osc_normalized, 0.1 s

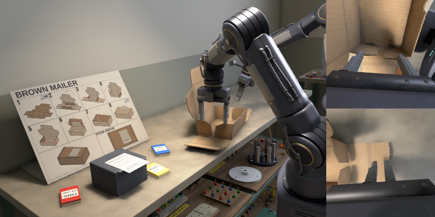R 487 -272 926, 32 14 -94, 19 -98 -8, 16. L 432 56 930, 1 0 -100, -99 -17 0, 81. Base. Camera -99 1005 1297, 61 -74 -28, -78 -62 -5

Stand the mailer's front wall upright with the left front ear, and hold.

[0.026, -0.107, -0.055, 0.009, 0.028, -0.018, 0.72, 0.000, 0.000, 0.000, 0.000, 0.000, -0.012, -0.37, 0.000, 0.000, 0.000]
